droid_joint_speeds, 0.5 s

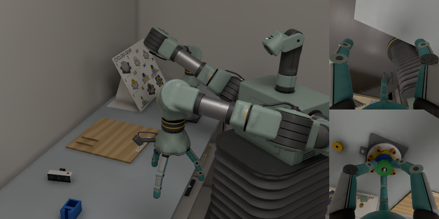R joints 130 46 75 123 53 74 -37, -23 -578 76, 0 0 -100, 88 47 0, 37, tips 0 -26 146, 24 13 146, -23 12 146. L joints 116 16 -99 75 -105 117 -72, 540 73 231, 0 0 -100, 0 -100 0, 142, tips 0 82 147, 71 -41 147, -71 -41 147. Torso joints 301. Base. Camera 1057 787 842, -51 -75 -42, -83 55 3

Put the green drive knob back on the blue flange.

[0.00, 0.00, 0.01, 0.00, 0.01, 0.00, 0.00, 0.76, 0.000, -0.021, 0.008, 0.027, 0.017, 0.011, -0.027, 0.017, 0.012, 0.00, 0.00, 0.00, 0.00, 0.00, 0.00, 0.00, 0.00, 0.000, 0.000, 0.000, 0.000, 0.000, 0.000, 0.000, 0.000, 0.000, 0.000, 0.000, 0.000, 0.000]
